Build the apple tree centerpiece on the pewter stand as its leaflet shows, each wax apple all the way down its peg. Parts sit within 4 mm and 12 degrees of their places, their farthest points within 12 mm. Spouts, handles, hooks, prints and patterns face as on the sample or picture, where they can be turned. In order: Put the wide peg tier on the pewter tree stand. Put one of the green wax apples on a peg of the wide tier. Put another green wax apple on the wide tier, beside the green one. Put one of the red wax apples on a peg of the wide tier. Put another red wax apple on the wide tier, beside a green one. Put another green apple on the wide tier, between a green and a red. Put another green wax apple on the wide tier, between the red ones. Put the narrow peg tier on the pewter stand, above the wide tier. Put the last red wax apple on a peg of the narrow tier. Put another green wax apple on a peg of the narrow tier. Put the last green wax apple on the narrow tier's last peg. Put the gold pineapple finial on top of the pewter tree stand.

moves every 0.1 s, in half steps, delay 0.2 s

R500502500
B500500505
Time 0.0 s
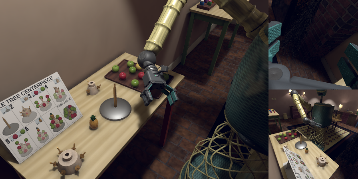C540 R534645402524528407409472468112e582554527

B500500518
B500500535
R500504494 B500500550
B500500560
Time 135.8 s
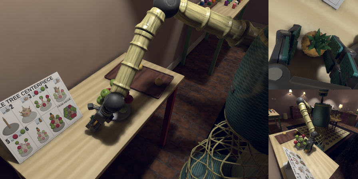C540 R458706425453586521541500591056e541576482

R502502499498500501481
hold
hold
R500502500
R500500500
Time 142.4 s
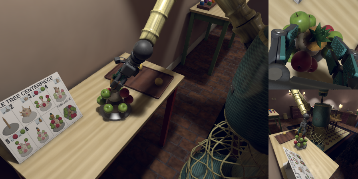C540 R487663457449586509520502598066e574537524

R534418534
R533424543
R536432548
R535446544
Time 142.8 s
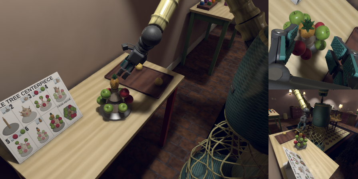C540 R495646462449586509520502598066e588528532

R528462534
R515480519
R505494505
hold
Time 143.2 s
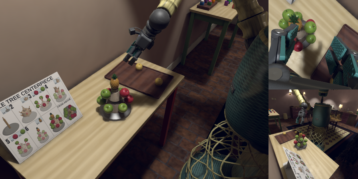C540 R503633471449586509520502598066e603524542

hold
hold
hold
hold
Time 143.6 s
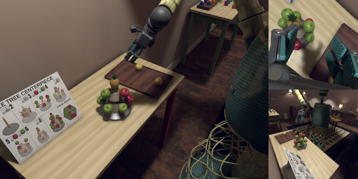C540 R504632472449586509520502598066e604523543

R500502500
hold
hold
hold
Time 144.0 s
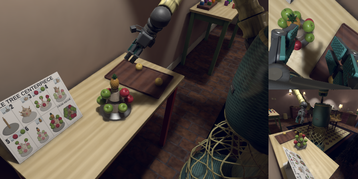C540 R504632472449586509520502598066e605523543

hold
hold
hold
hold
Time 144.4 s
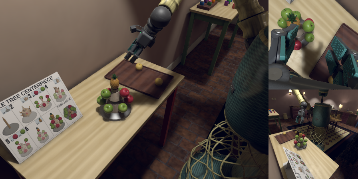C540 R504632472449586509520502598066e605523543

done
